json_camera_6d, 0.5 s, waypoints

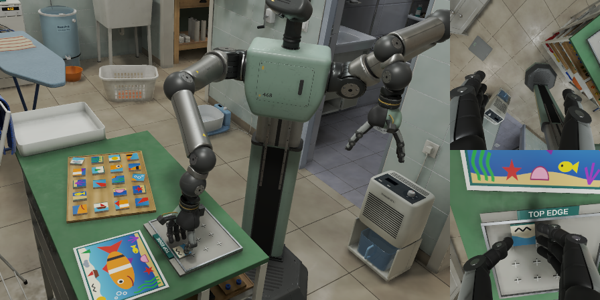R -134 292 1355, -18 84 50, -54 -51 67, 40, tips 0 -30 145, 23 28 146, 0 28 146, -23 28 146. L 448 -1 1285, -7 86 51, -98 -16 14, 126, tips 0 76 145, 23 -74 147, 0 -74 147, -23 -74 147. Base. Camera 1003, 7 -86 -51
{"right": {"position": [-0.134, 0.292, 1.355], "rotation": [-0.820, 0.154, -0.551, -0.543, -0.513, 0.665], "gripper": 0.040, "thumb": [0.000, -0.030, 0.145], "index": [0.023, 0.028, 0.146], "middle": [0.000, 0.028, 0.146], "ring": [-0.023, 0.028, 0.146]}, "left": {"position": [0.448, -0.001, 1.285], "rotation": [-0.202, 0.489, -0.849, -0.977, -0.164, 0.138], "gripper": 0.126, "thumb": [0.000, 0.076, 0.145], "index": [0.023, -0.074, 0.147], "middle": [0.000, -0.074, 0.147], "ring": [-0.023, -0.074, 0.147]}, "base": [0.000, 0.000, 0.000]}

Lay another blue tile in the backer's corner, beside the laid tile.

{"right": {"position": [-0.225, 0.194, 1.468], "rotation": [-0.865, 0.136, -0.483, -0.482, -0.491, 0.726], "gripper": 0.040, "thumb": [0.000, -0.030, 0.145], "index": [0.023, 0.028, 0.147], "middle": [0.000, 0.028, 0.147], "ring": [-0.023, 0.028, 0.147]}, "left": {"position": [0.447, -0.001, 1.286], "rotation": [-0.202, 0.488, -0.849, -0.977, -0.164, 0.138], "gripper": 0.126, "thumb": [0.000, 0.076, 0.145], "index": [0.023, -0.074, 0.147], "middle": [0.000, -0.074, 0.147], "ring": [-0.023, -0.074, 0.147]}, "base": [0.000, 0.000, 0.000]}
